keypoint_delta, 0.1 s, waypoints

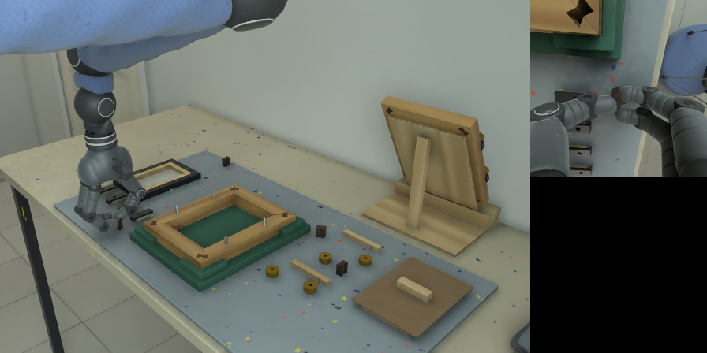R -327 585 976, 0 100 0, -72 0 -69, 0, tips 0 -14 158, 15 10 160, -15 7 158. Base. Camera 614, -1 44 90, 100 1 0

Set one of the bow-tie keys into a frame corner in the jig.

R520460490500500500500500500t500503498i500495498m500500500 B500500500
